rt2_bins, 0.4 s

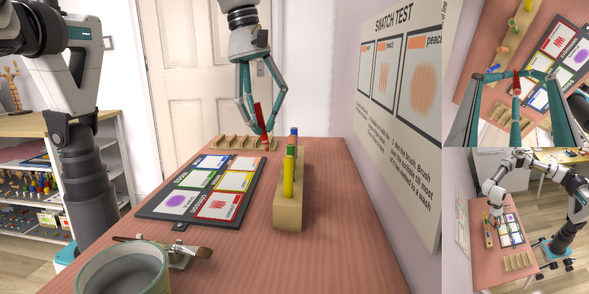R 631 -85 883, 15 0 -99, -99 -3 -15, 10, tips 0 -10 199, 10 6 199, -10 6 200. Camera 732 -633 1024, -33 89 -31, 94 32 -7

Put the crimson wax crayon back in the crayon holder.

0 158 176 117 128 128 128 241 128 130 127 124 127 126 132 126 126
